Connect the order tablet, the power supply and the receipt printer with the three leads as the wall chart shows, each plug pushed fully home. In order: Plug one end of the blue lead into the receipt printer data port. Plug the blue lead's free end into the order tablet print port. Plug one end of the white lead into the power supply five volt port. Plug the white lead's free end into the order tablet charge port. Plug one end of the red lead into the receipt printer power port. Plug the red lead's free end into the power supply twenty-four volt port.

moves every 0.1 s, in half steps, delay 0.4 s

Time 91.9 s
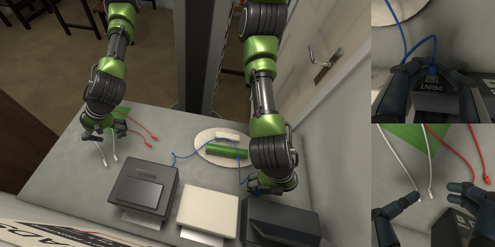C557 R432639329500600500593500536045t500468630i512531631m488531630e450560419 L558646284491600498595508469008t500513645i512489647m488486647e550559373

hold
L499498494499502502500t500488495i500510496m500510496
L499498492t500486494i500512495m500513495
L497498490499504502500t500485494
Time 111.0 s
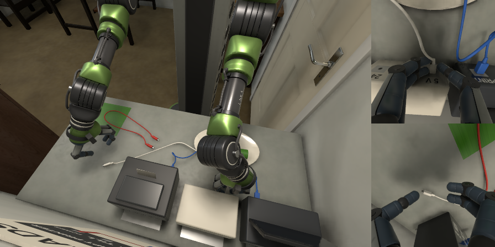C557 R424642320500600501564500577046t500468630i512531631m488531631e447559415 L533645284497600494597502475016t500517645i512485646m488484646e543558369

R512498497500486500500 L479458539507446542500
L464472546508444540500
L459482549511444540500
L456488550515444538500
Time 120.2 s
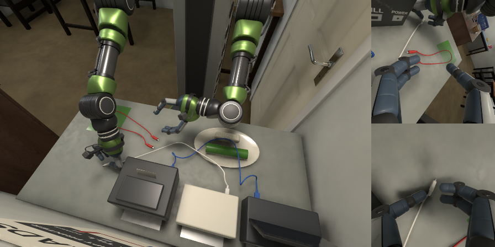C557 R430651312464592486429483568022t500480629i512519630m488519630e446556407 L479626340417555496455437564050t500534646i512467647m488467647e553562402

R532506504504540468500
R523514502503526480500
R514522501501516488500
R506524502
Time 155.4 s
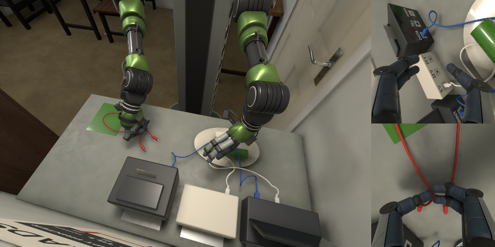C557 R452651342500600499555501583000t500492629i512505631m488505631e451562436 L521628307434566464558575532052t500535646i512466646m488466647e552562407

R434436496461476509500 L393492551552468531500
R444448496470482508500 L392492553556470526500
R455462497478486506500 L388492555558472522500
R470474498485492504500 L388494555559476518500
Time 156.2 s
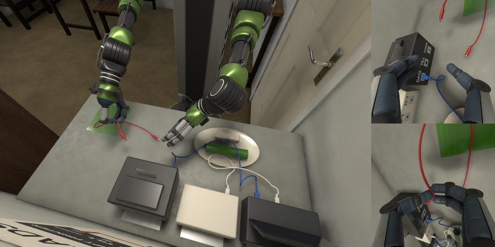C557 R437629340496594465534534587000t500492629i512505631m488505631e451561458 L485625325426559466506555584052t500535646i512466646m488466647e555562407

L467496515
hold
L498500503503500500500
hold
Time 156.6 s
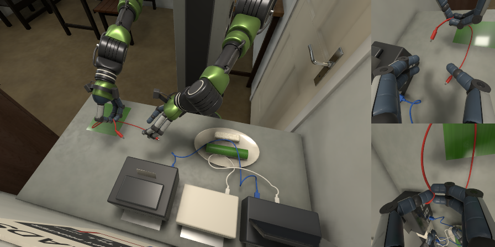C557 R435628339496592461533538587000t500492629i512505631m488505631e452561459 L468624333425562477493527596052t500535646i512466646m488466647e553562400

L500498503500500500500
hold
hold
R500498503
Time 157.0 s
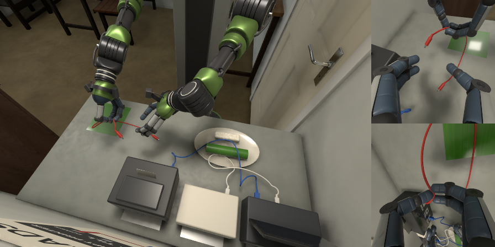C557 R435628339496592461533538587000t500492629i512505631m488505631e452561459 L463624335425563480491520598052t500535646i512466646m488466647e552562398

R503488510503504492500 L500490503491506496500
R507480518507508483500 L498478503481512491500
R512470524511514471500 L496468505469520488500
R516466526516516465500 L497462508460524483500
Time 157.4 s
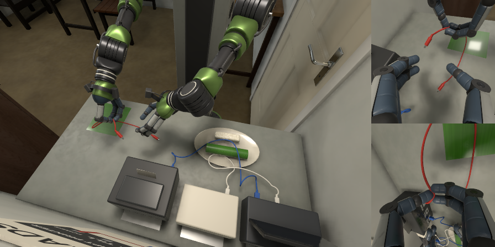C557 R435628339496592462533538587000t500492629i512505631m488505631e452561459 L463624335425563481491520598052t500535646i512466646m488466647e552562398

R514464528518518461500 L496458509455528480500
R514464528517518463500 L496456509454530479500
R514468525514516468500 L494456508454530479500
R512474521512512474500 L495458506455528480500
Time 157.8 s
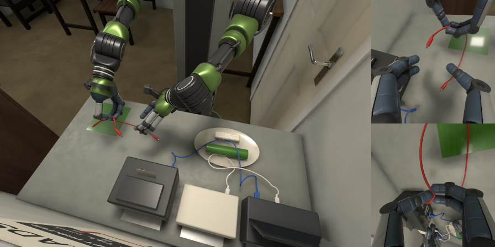C557 R436625341502594465539532586000t500492629i512505631m488505631e453560460 L463621335426564479498529596052t500535646i512466646m488466647e553562399

R507482515 L495462506462524485500
R504490508 L497468508469520488500
L498478506480512493500
hold
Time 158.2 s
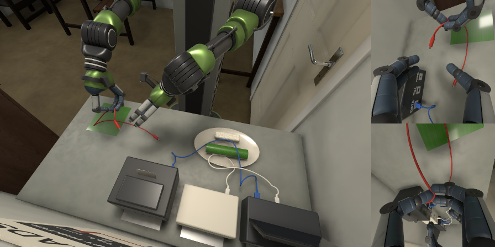C557 R438619346519594473553513584000t500492629i512505631m488505631e454560460 L462615336430566474518552584052t500535646i512466646m488466647e555562401

hold
L502498501498500499500
hold
hold
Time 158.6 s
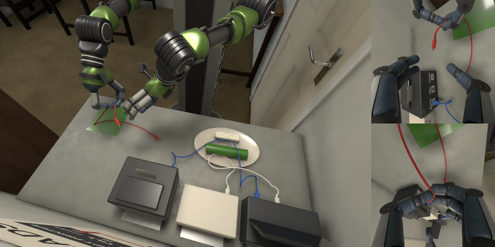C557 R439617348525594475556507582000t500492629i512505631m488505631e454560460 L461609337432567470533565569052t500535646i512466646m488466647e556562402

hold
L479508505500506503500t500491500i500508500m500508500
L458520507501512506500t500488500i500512500m500512500
L436530506500520510500t500492500i500508500m500508500
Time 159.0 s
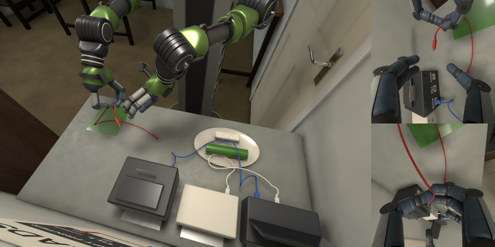C557 R439617348525594475556507582000t500492629i512505631m488505631e454560460 L461609337432567469534566568052t500535646i512466646m488466647e556562402

L428536504499522512500t500496499
L433536501500520510500t500497500i500503500m500503500
L445534497500514507500t500497499i500502499
L462528495t500494499i500504499m500504499
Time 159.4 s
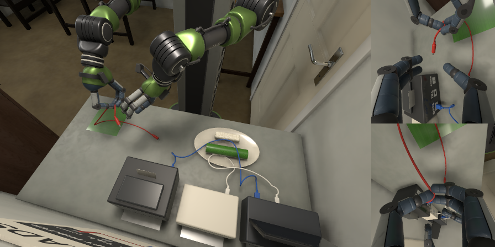C557 R440617348525594475556507582000t500492629i512505631m488505631e454560460 L457611337430565472535566566035t500526646i512474647m488474647e554562400

L474520496t500499500i500501500m500501500
L484512498t500497499i500502500m500503499
Lt500502501i500500501m500500501
hold
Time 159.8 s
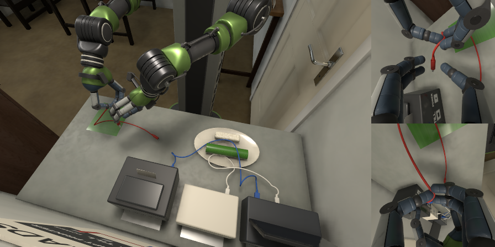C557 R439617348525594475556507582000t500492629i512505631m488505631e454560460 L445617337423561480538568562027t500522645i512478646m488478646e546562393

hold
hold
hold
hold
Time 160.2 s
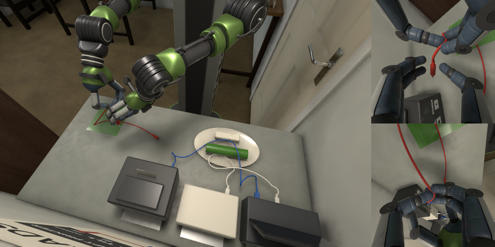C557 R439617348525594475556507582000t500492629i512505631m488505631e454560460 L443619337423561480538568562025t500521645i512478646m488479646e545562392

L503498500
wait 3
L502500501t500499500i500501500m500502500
L502500504502500501500t500495500i500504500m500505500
Li500505500m500506500
Lt500495500i500505500m500506500
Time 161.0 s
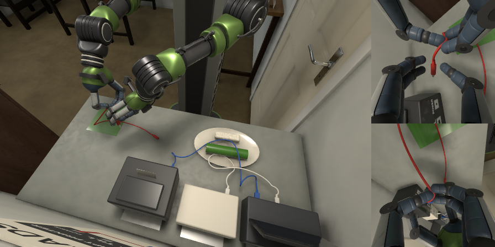C557 R439617348525594475556507582000t500492629i512505631m488505631e454560460 L443619336423561480538568562027t500522646i512478647m488478647e545562392

L502500501t500495500i500505500m500506500
Lt500495500i500505500m500506500
Lt500495500i500505500m500506500
Lt500494500i500505500m500507499
Lt500499500i500505500m500501499
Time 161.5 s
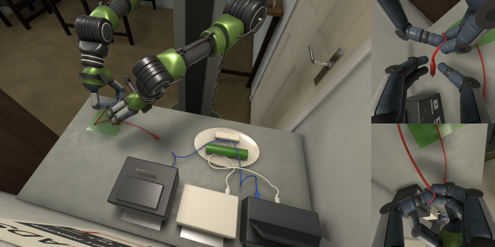C557 R439617348525594475556507582000t500492629i512505631m488505631e454560460 L443619337423561481538568563014t500516646i512484647m488485647e545562392

Lt500500499i500506500
Lt500495498i500503499m500505498
Lt500491497i500504498m500509498
Lt500488496i500506497m500510497
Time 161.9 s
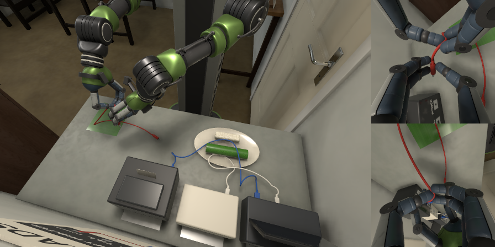C557 R439617348525594475556507582000t500492629i512505631m488505631e454560460 L443619337423561481538568563007t500513646i512488647m488489648e545562392

hold
hold
hold
hold
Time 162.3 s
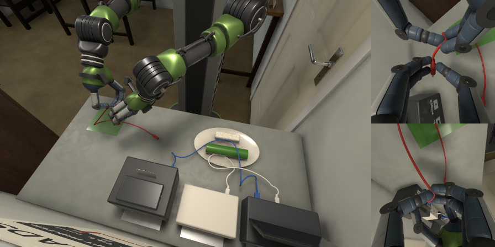C557 R439617348525594475556507582000t500492629i512505631m488505631e454560460 L443619337423561481538568563005t500512646i512490647m488489647e545562392

hold
hold
hold
hold
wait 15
